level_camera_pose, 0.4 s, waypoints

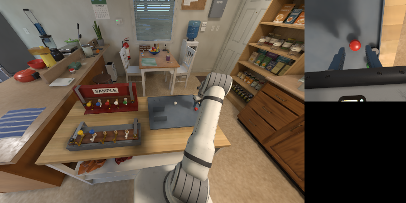R 416 667 661, 0 100 0, 99 0 11, 45. Base. Camera 731, 0 68 73, 100 0 0
R604667415500600500599500511045 B500500500

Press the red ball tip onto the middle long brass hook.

R604671415500600500599500511040
